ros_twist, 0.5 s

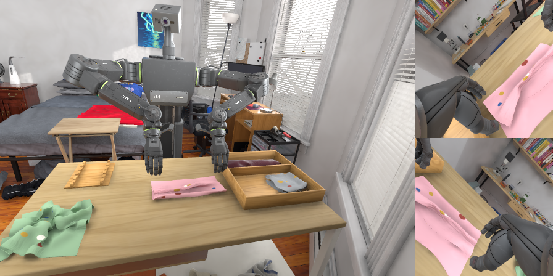R 525 -76 89, -1 -1 -100, 100 7 -1, 47, tips 13 9 104, 18 69 105, 3 70 105, -11 69 102, -23 71 92. L 532 149 89, 0 0 -100, -100 7 0, 53, tips 13 -7 104, 17 -72 105, 4 -72 105, -11 -73 102, -22 -72 93. Base. Camera 1227 -100 499, -89 27 -37, 25 96 8

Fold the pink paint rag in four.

right_twist: {linear: {x: 0.079, y: 0.014, z: -0.030}, angular: {x: -0.01, y: 0.00, z: -0.04}}
right_gripper: {position: 0.041}
right_thumb: {thumb_x: -0.001, thumb_y: -0.002, thumb_z: 0.001}
right_index: {index_x: 0.000, index_y: -0.003, index_z: 0.001}
right_middle: {middle_x: 0.000, middle_y: -0.007, middle_z: 0.000}
right_ring: {ring_x: 0.000, ring_y: 0.000, ring_z: 0.000}
right_little: {little_x: 0.000, little_y: -0.002, little_z: 0.000}
left_twist: {linear: {x: 0.062, y: 0.002, z: -0.030}, angular: {x: -0.01, y: -0.01, z: 0.05}}
left_gripper: {position: 0.030}
left_thumb: {thumb_x: 0.001, thumb_y: -0.020, thumb_z: -0.002}
left_index: {index_x: 0.000, index_y: 0.013, index_z: -0.001}
left_middle: {middle_x: 0.000, middle_y: 0.008, middle_z: -0.001}
left_ring: {ring_x: 0.000, ring_y: 0.005, ring_z: 0.000}
left_little: {little_x: -0.001, little_y: 0.006, little_z: 0.002}
cmd_vel: {linear: {x: 0.000, y: 0.000}, angular: {z: 0.000}}
